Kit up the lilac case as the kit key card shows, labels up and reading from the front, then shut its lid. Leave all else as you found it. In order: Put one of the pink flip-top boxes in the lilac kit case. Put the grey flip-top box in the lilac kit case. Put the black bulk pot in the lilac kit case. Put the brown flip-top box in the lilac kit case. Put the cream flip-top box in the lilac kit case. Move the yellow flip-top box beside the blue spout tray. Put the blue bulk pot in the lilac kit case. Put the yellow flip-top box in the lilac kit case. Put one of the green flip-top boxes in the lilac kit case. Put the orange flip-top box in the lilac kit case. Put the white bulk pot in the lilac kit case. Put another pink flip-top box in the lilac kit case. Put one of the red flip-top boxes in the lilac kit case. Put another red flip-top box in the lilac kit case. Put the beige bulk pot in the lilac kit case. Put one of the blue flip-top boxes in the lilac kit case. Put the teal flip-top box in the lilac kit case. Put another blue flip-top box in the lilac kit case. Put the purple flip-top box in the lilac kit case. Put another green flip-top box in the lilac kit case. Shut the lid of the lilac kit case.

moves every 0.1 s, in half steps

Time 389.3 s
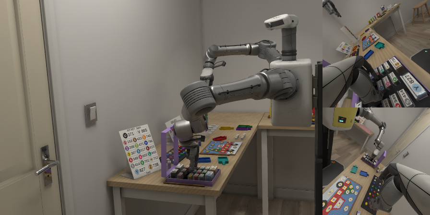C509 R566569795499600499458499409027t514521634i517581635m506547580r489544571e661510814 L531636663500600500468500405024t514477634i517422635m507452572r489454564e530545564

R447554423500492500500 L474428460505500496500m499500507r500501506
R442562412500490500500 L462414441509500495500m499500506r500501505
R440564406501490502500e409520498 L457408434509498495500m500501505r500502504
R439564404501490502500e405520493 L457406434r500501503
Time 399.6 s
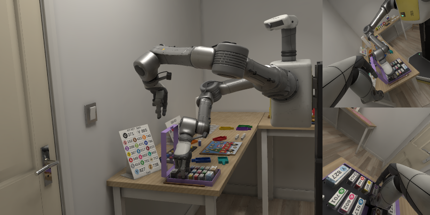C509 R519643654500600500459500409017t515528634i517574635m507548568r488546560e565561751 L497565617499600500471500404024t514477634i517422635m507453580r489457571e555512542

Rt500509498i501491498
Rt500503500i500497500
R503496501t500499500i500501500
hold
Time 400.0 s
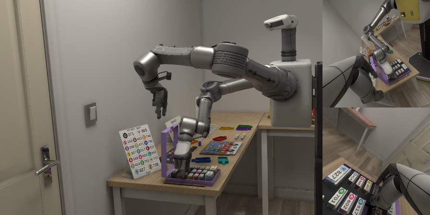C509 R519643654500600500459500409019t515527634i517575635m507548568r488546560e565561751 L497565617500600500471500404024t514477634i517422635m507453580r489457571e555512542

Rt500499500i500501500
R504496501i500501500
R504494501t500498500i500502500
R504488501t500499500i500501500
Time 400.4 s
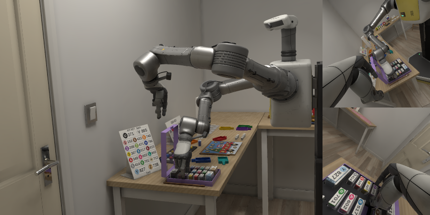C509 R519642654500600500459500409021t514525634i517577635m507548568r488546560e565561751 L497565617500600500470500404024t514477634i517422635m507453580r489457571e555512542

R503482501t500498500m500499502r500499502
R503470501t500498500m500499506r500499505e492468496
R503452501m500500506r501498508e492454501
R501424504i500501500m500500507r501498507e491436505
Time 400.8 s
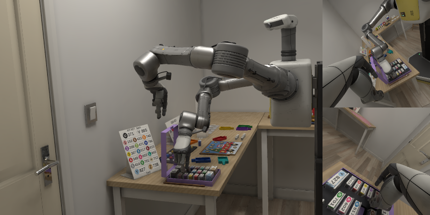C509 R519634654500600500459500409023t514523634i517577635m507548574r489544566e565555752 L497565617500600500470500404024t514477634i517422635m507453580r489457571e555512542

R501400508502500499500m500500506r500499505e496422512
R499384515503498501500m500499504r500499504e499410515
R497380522m500500503e503404516 Le495504504
R492384532503498501500m500500502
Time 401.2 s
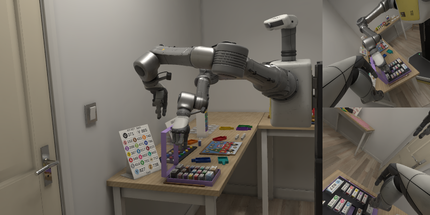C509 R518610658499600501460500408024t514523634i517579635m507547579r489543571e565537756 L497565618500600500470500404024t514477634i517422635m507453580r489457571e555512542

R487386542505498503500
R482392554506496504500
R475400565504496507500
R467418578502494508500
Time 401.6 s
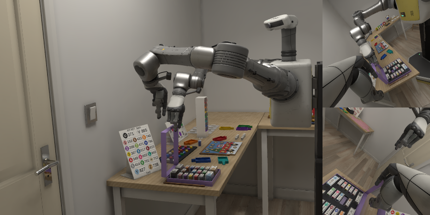C509 R512588670494600504462501407024t514523634i517579635m507547580r489543571e569520763 L497565617500600500471500404024t514477634i517422635m507453580r489457571e555512542

R458440590500492506500
R450480597494492506500
R444522592487490504500e514562544
R452566571479490501500e503592528
